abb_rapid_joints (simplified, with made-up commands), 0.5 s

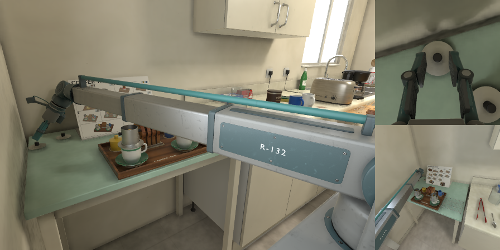R joints -19 90 284 284 33 -70 -62, 1060 466 59, 16 59 -79, 96 -27 0, 32. Torso joints 616. Base. Camera 20 427 398, 77 -55 -33, -58 -82 1
MoveAbsJ [-18.8,90.2,284.1,284.1,32.7,-70.1,-61.6], v10, fine, tool0;
g_MoveTo 31.9;
Set_torso [615.7];
Set_base [0.0,0.0,0.0];

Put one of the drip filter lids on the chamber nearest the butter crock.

MoveAbsJ [-19.2,88.7,286.4,286.4,32.9,-68.6,-62.0], v60, fine, tool0;
Set_base [0.0,-0.1,0.0];
